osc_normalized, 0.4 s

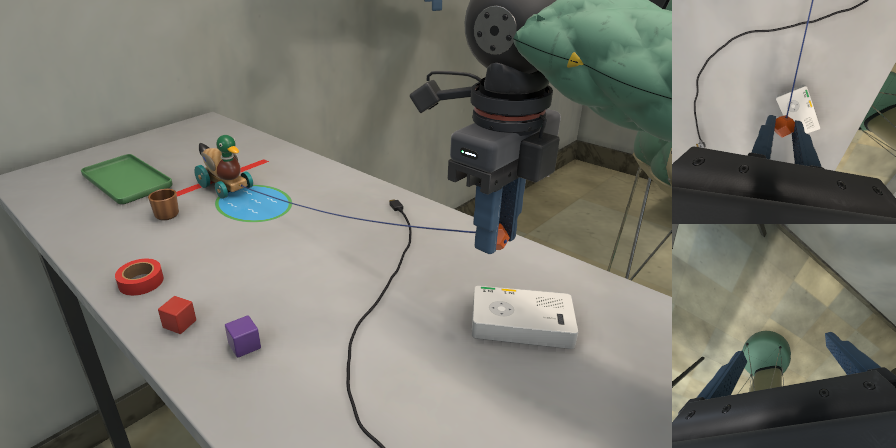R 552 -324 1038, 0 0 -100, 0 -100 0, 110. L 597 474 933, 0 0 -100, -75 -67 0, 24. Camera 740 968 1239, 4 -86 -50, -100 -1 -6

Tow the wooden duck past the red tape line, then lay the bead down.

[-0.001, 0.002, 0.002, 0.000, 0.000, 0.000, -1.00, -0.170, 0.191, -0.006, 0.000, 0.000, 0.000, 0.99]
